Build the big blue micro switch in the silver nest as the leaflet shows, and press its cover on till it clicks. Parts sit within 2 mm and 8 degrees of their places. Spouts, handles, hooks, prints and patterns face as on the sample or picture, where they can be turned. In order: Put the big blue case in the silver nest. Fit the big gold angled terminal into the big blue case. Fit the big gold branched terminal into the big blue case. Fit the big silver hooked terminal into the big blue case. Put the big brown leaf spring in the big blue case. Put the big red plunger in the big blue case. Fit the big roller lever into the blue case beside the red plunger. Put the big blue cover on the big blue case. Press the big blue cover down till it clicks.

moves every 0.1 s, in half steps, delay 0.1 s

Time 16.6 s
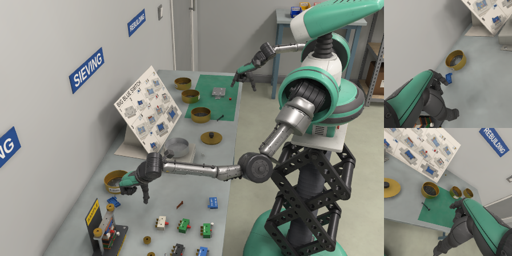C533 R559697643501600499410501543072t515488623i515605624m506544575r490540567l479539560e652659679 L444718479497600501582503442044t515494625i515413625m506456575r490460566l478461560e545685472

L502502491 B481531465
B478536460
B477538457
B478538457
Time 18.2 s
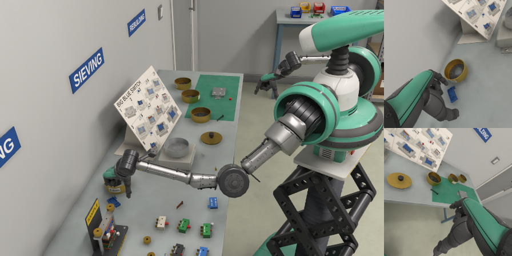C533 R582697618501600499424501565072t515488623i515605624m506544575r490540567l479539560e682659630 L430718488498600502564503424044t515494625i515413625m506456575r490460566l478461560e526685456

hold
hold
R498504499e495538493 L500498500
R497514500e490570487 L500496500e497510497
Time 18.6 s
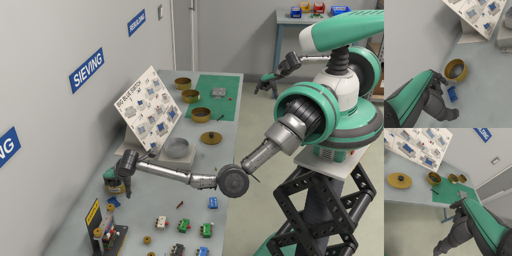C533 R582697618501600499424501565072t515488623i515605624m506544575r490540567l479539560e682659630 L430718488498600502564503424044t515494625i515413625m506456575r490460566l478461560e526685456

R499528502498500499500e491570489 Le495518496
R500536503497500497500e494552498 Le494526495
R500544503498500496500e495542503 Le493528496
R499550502498500496500e493544505 Le491530495
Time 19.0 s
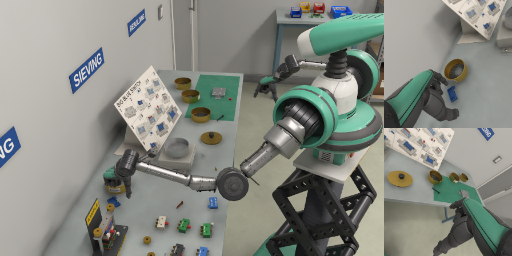C533 R582702619501600498423502564072t515488623i515606624m506544575r490540567l479539560e681672628 L430718488498600502564503424044t515494625i515413625m506456575r490460566l478461560e525688456

R496552502e493544505 Le491532495
R497554500497500497500e495546506 Le490534497
R499552502497500497500e495544506 Le489532498
R499548502497500497500e493540505 Le490526497
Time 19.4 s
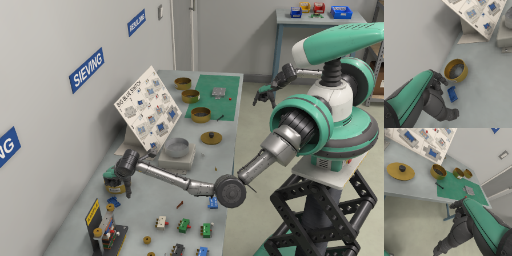C533 R582713619504600497424505564072t515488623i515606624m506544575r490540567l479539560e679681629 L430718488498600502564503424044t515494625i515413625m506456575r490460566l478461560e523695455

R499542502497500497500e495534503 L499498502e491522498
R499534502497500497500e495528503 L500500500e493518499
R500524500e496520502 Le496512499
hold
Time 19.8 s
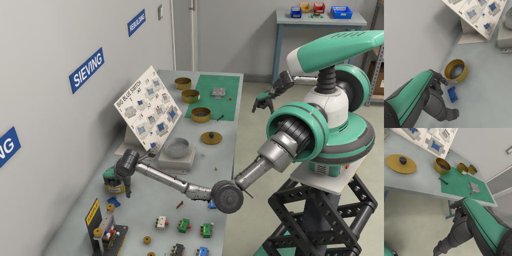C533 R581723619506600495424508564072t515488623i515606624m506544575r490540567l479539560e678689630 L430718488498600502564503424044t515494625i515413625m506456575r490460566l478461560e521700454

R500502500
hold
hold
hold
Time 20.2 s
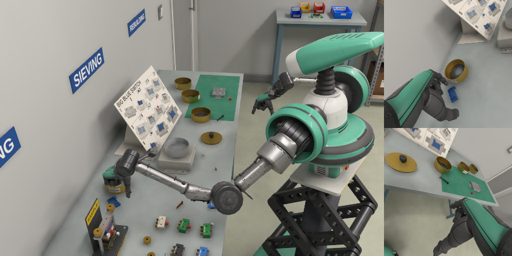C533 R581724619506600495424508564072t515488623i515606624m506544575r490540567l479539560e678690630 L430718488498600502564503424044t515494625i515413625m506456575r490460566l478461560e521701454

L476508503
L454514505500498500500
L449522504
L459532505
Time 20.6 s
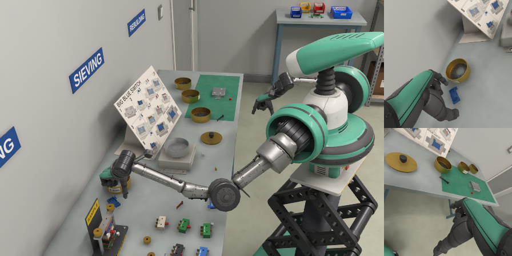C533 R581724619506600495424508564072t515488623i515606624m506544575r490540567l479539560e678690630 L426719488499600502565502424044t515494625i515413625m506456575r490460566l478461560e518698457

L476524503
hold
hold
hold
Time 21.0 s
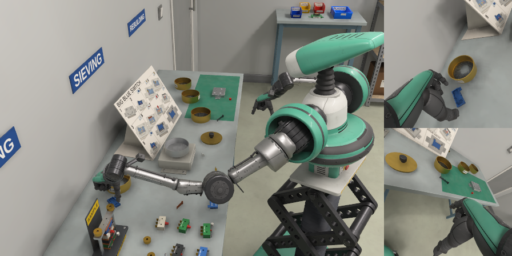C533 R581724619506600494424508564072t515488623i515606624m506544575r490540567l479539560e678690630 L420724489499600502565502424044t515494625i515413625m506456575r490460566l478461560e515696461

L497512503
L495526506
L493542508
L495550506
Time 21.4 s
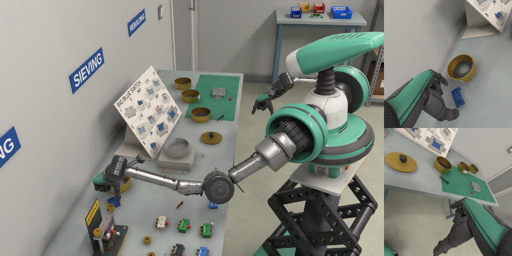C533 R581724619506600494424508564072t515488623i515606624m506544575r490540567l479539560e678690630 L419726490498600502565503424044t515494625i515413625m506456575r490460566l478461560e515696462

L497548503
L499536502
L500522500
L503516500
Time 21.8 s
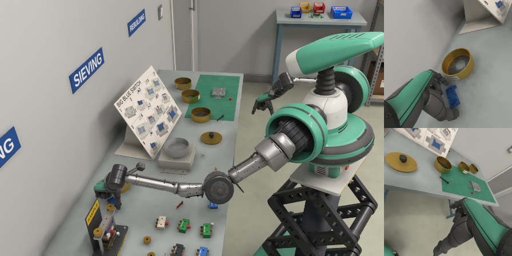C533 R581724619506600494424508564072t515488623i515606624m506544575r490540567l479539560e678690630 L418735491498600502565503424045t515494625i515413625m506456575r490460566l478461560e515698463

hold
L500516500t501500500
hold
hold
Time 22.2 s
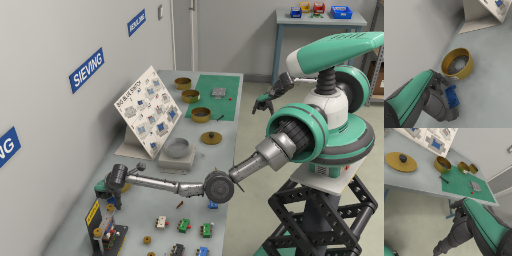C533 R582724619506600494424508564072t515488623i515606624m506544575r490540567l479539560e678690630 L419735491498600502565502424044t514494624i515413625m506456575r490460566l478461560e515698464

L501510498t502499500
L503506500t501497500i500502500
Lt501495500i500505500
Lt501495500
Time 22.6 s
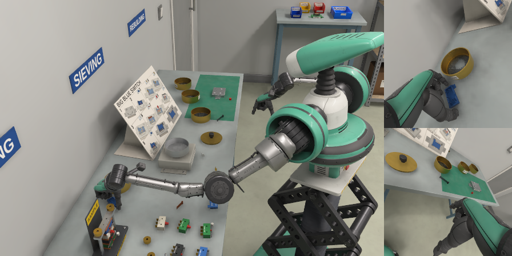C533 R581724619506600494424508564072t515488623i515606624m506544575r490540567l479539560e678690630 L419735490499600501565502424043t514493624i515414625m506456575r490460566l478461560e515698463

Li500505500
Lt501495500i500505500
Lt501495500i500505500
Li500505500
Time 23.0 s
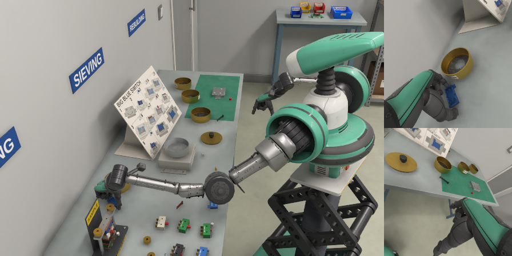C533 R581724619506600494424508564072t515488623i515606624m506544575r490540567l479539560e678690630 L419735490498600502565502424039t514492624i515421625m506456575r490460566l478461560e516699463

L499506502t501494500i500505500
Li500505500
Lt501494501i500505500
Lt501497501i500502500
Lt501493500i501506499m500500498r500500499l501500499
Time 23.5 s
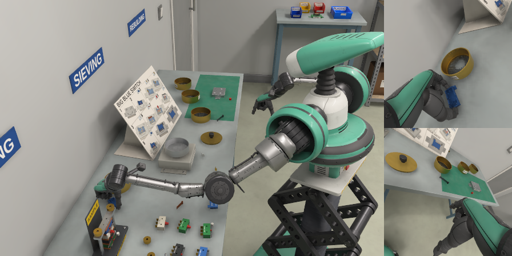C533 R581724619506600494424508564072t515488623i515606624m506544575r490540567l479539560e678690630 L419735490498600502565502424035t514491624i515426626m506456574r490460566l478461560e516698463

Lt501489499i501508498m500500497r500500497l501500497
L500502500m500500497
L500498500m500500497r500500497l501500497
L499490502i500507499m500500497r500500497l501500498
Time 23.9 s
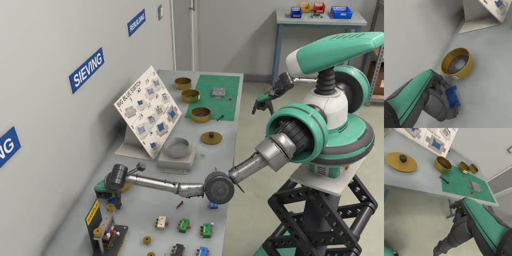C533 R581724619506600494424508564072t515488623i515606624m506544575r490540567l479539560e678690630 L419735490499600502565502424033t515490624i515427625m506456571r490460563l479461557e516698463

L499482502i501508499m500500497l501500498
L500474500m500500497r500500497l500500498
L502468501
L500464500i501509499m500500497r500499497l500500498
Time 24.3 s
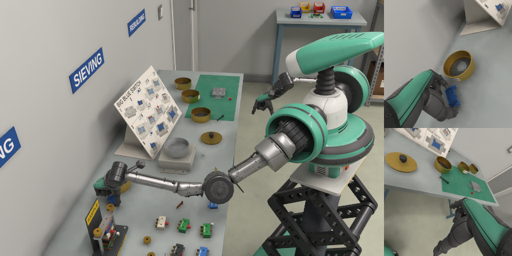C533 R581724619506600494424508564072t515488623i515606624m506544575r490540567l479539560e678690630 L419731491498600502565503424033t515489624i515426625m506456568r490460560l479461554e515698463

L500466500
L500478500m500500497r500499498l500499498
hold
hold
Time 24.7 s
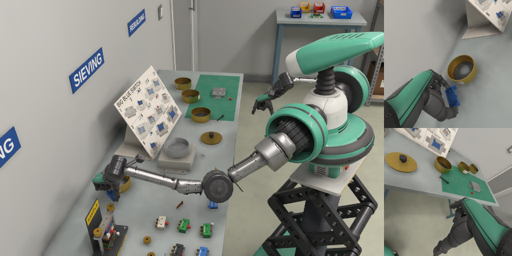C533 R581724619506600494424508564072t515488623i515606624m506544575r490540567l479539560e678690630 L419726491498600502565503424033t515489624i516426626m506456564r490459558l479460552e514696463

Lm500499499r500499499l500499499
R500496503 L500498500
R500484513500502500500 L502484501
R498468530503504500500 L506468505r499499499l500499500
R496460557507510504500 L516452519500496500500
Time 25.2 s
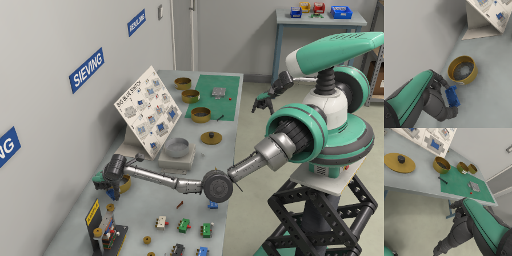C533 R581722621506600495424508565072t515488623i515605624m506544575r490540567l479539560e678689631 L419724491498600502565503424033t515489624i516426626m506455563r490458556l478459551e514696462

R494458584512516505500 L526444531500494500500
R493462597513520506500 L542440546500486500500
R493466600515522507500 L553442558500476500500
R492470598516522506500 L559452564501470498500
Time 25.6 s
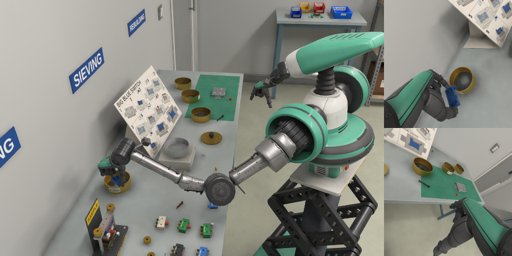C533 R580714638502600502432500574072t515488623i515606624m506544575r490540567l479539560e678686632 L426713498498600501571503429033t515489624i516426626m506455563r490458556l478458551e516697460

R492474596517522504500 L557460562503466500500
R493480579516520503500 L556468564501464498500
R496488557511514502500 L554472563501464498500
R497494531506508502500 L554476563501464498500
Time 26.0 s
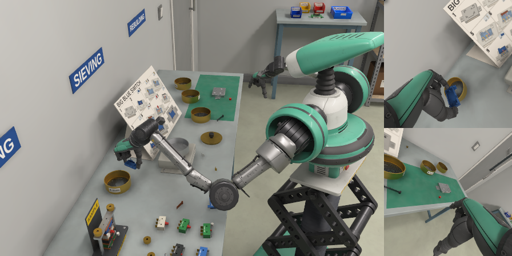C533 R578709657501599512444490582072t515488623i515606624m506544575r490540567l479539560e675687633 L438705511498600501586502449033t515489624i516426626m506455563r490458556l478458551e519703460

L554478560501464498500
R500498500 L554480560500464500500
L553484558500464500500
L551486560501464498500
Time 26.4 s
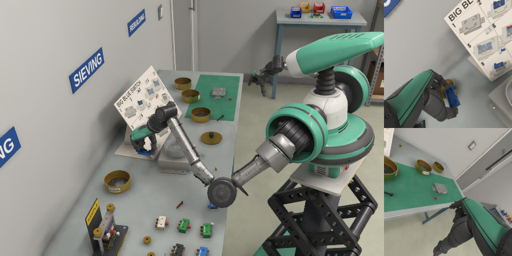C533 R578708660500599514446488583072t515488623i515606624m506544575r490540567l479539560e674688633 L449701523497600500596503474033t515489624i516426626m506455563r490458556l478458551e519705465

L551486560501464498500
L553488561501464498500
L554488563501464498500e473470535
L550490561501468498500e452414488
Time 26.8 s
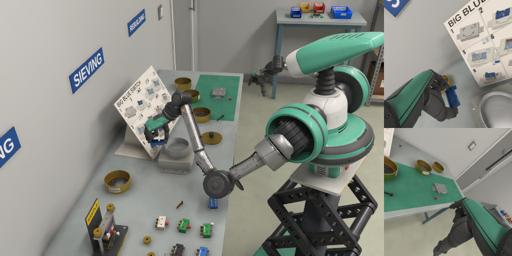C533 R578709660500599514446488583072t515488623i515606624m506544575r490540567l479539560e674688633 L460698536497600501600503500033t515489624i516426626m506455563r490458556l478458551e517706476

L544492551498470499500e443376465
L541498541500472497500e453368478
L541502541501472496500e465378501
L542498544501472496500e475386523
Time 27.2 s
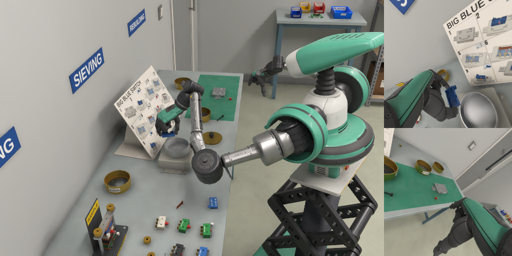C533 R578708660500599514446488583072t515488623i515606624m506544575r490540567l479539560e674688633 L470697546497600499598504522033t515489624i516426626m506455563r490458556l478458551e507685474

L545498549501468496500e483390544
L549498553503464497500e492394564
L552500556501462498500e501404575
L554500557500462497500e511418586
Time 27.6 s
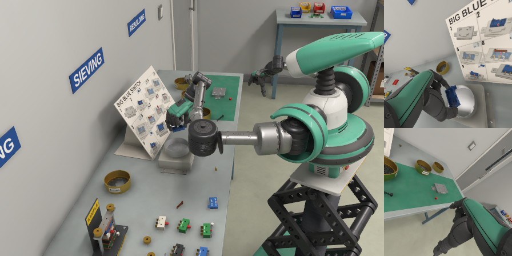C533 R578709660500599514446488583072t515488623i515606624m506544575r490540567l479539560e674688633 L479697557498600499589502545033t515489624i516426626m506455563r490458556l478458551e503662482

L554500560498464499500e520428591
L556504561500464500500e525446590
L556506561500462500500e531460593
Re503498500 L559506561501464498500e537468592
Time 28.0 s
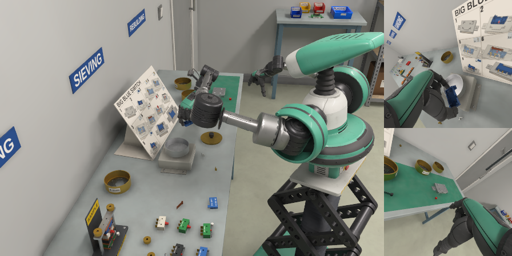C533 R578708660500599514446488583072t515488623i515606624m506544575r490540567l479539560e673688633 L491697569498600498574503567033t515489624i516426626m506455563r490458556l478458551e507647501

L560510565501466498500e545474592
L562516566501466498500e550488595
L564520570500468500500e555502589
L566530570498470499500e559516590
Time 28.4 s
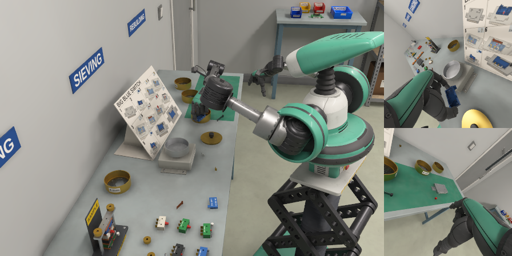C533 R578708660500599514446488583072t515488623i515606624m506544575r490540567l479539560e674687633 L503699583499600498555502584033t515489624i516426626m506455563r490458556l478458551e516642520

L559536564501480498500e551526576
L548540552501490498500e540534555
L531542532e523536535
L517538517e508534515
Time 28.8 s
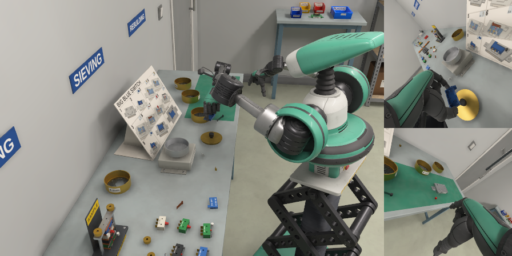C533 R578709660500599514446488583072t515488623i515606624m506544575r490540567l479539560e674687633 L515707595500600497544502590033t515489624i516426626m506455563r490458556l478458551e527647536

L506524505
hold
L500500500
L500498500
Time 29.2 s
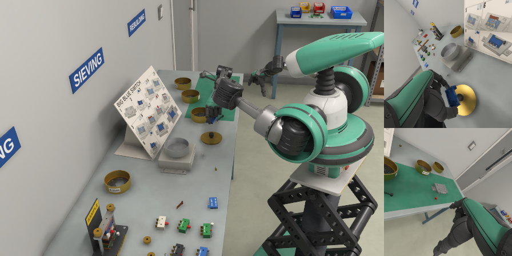C533 R578708660500599514446488583072t515488623i515606624m506544575r490540567l479539560e674688633 L516712597500600498544502590033t515489624i516426626m506455563r490458556l478458551e528651538

hold
B501497501
Lt502490500r500499500 B503492502
B505484504
R502502504500500500500 B508477506
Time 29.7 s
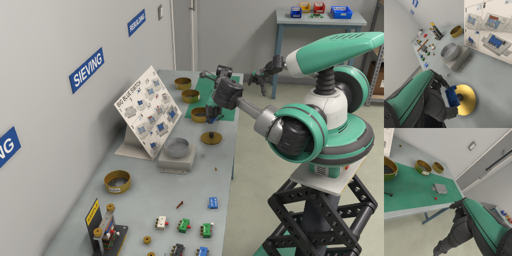C533 R578708660500599514446488583072t515488623i515606624m506544575r490540567l479539560e674688635 L516711597500600498544502590033t515489624i516426626m506455563r490458556l478458551e529651539

B511470508
B514463510
B515457512
B517451514
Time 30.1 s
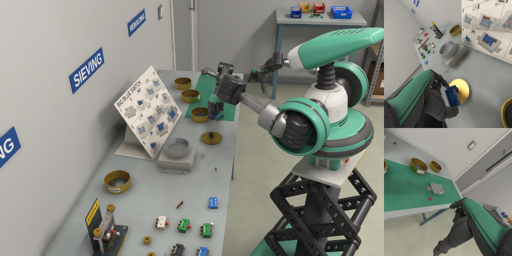C533 R579708671500599514444488582072t515488623i515606624m506544575r490540567l479539560e676688648 L519711607500600498542502591033t516489625i516426626m506455563r490457556l478458551e533651549

B519447515
B521442516
Lt499491499 B523438516
B524435517
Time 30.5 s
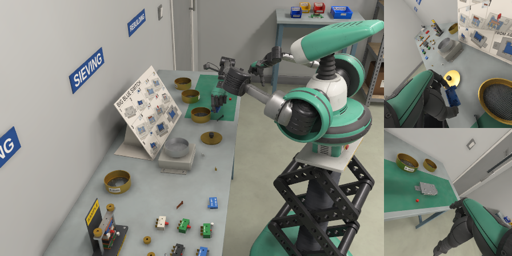C533 R581708691499599514440488579072t515488623i515606624m506544575r490540567l479539560e678688671 L524711624500600498538502592033t516489625i516426626m506455563r490457556l478458551e540651567

B525433518
B525431519
B526430519
B526430519
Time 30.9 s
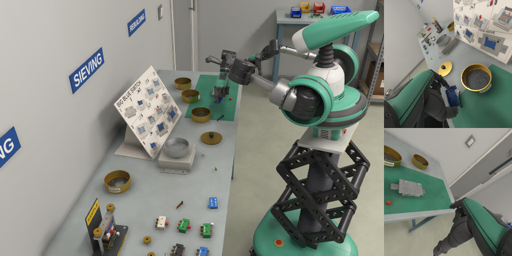C533 R582708717499599514436488576072t515488623i515606624m506544575r490540567l479539560e680688702 L528712647500600498533502594033t515489624i516426626m506455563r490457556l478458551e547651591

B526430519
B525431519
B524434518
B523437517
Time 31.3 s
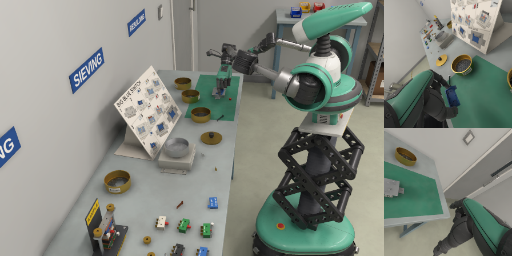C533 R582709744498599514432488573072t515488623i515606624m506544575r490540567l479539560e681688735 L532712671500600498528502596033t515489624i516426626m506455563r490457556l478458551e554651616

B522440516
B520445516
B518450514
B516455512
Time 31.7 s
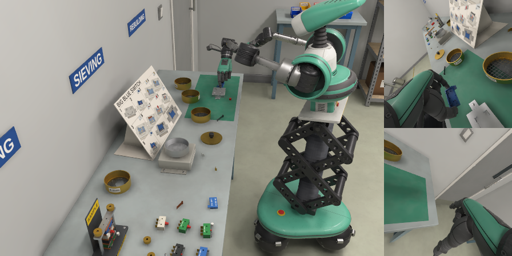C533 R580709767497599514429488569072t515488623i515606624m506544575r490540567l479539560e679688762 L534712692500600498523502597033t515489624i516426626m506455563r490457556l478458551e559651638

B514461510
B512467509
B509474507
B507481505
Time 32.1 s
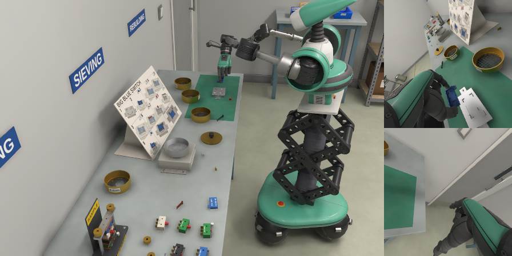C533 R579709783497599513427488567072t515488623i515606624m506544575r490540567l479539560e678688781 L535712706500600498520502598033t515489624i516426626m506455563r490457556l478458551e561651652

B504489503
hold
Lt501491499
hold
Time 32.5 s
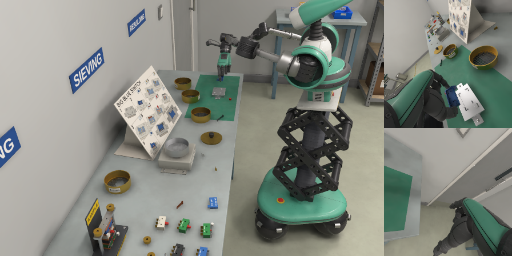C533 R578709788496599513426488566072t515488623i515606624m506544575r490540567l479539560e677688787 L535712711500600498519502598033t515489624i516426626m506455563r490457556l478458551e562651657

hold
hold
hold
hold
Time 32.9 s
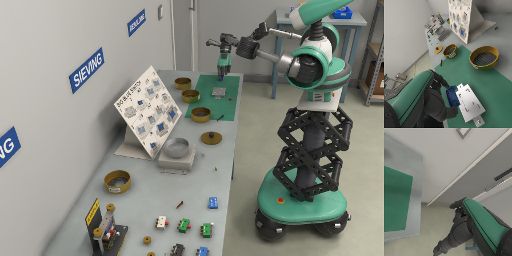C533 R578709787496599514426488566072t515488623i515606624m506544575r490540567l479539560e677688787 L535712710500600498519502598033t515489624i516426626m506455563r490457556l478458551e562651657

hold
R489506482506498502500 L497510497
R474514462513496503500 L493526496500498500500
R458526438520494507500 L490548497e494538500
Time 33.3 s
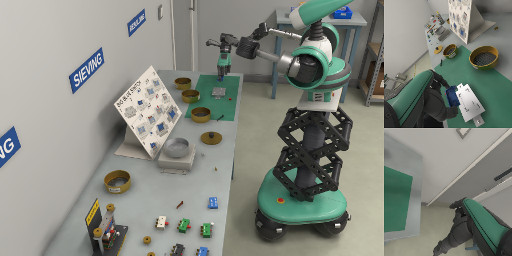C533 R577709786496599515426487566072t515488623i515606624m506544575r490540567l479539560e676688786 L535712710500600498519502598033t515489624i516426626m506455563r490457556l478458551e562652657

R449532422528492511500 L490562497500498500500e494548500
R444534415529490512500 L494558498e496548502
R444534412529488512500 L497542497502498501500e496538499
R445532413529490515500 L501522498
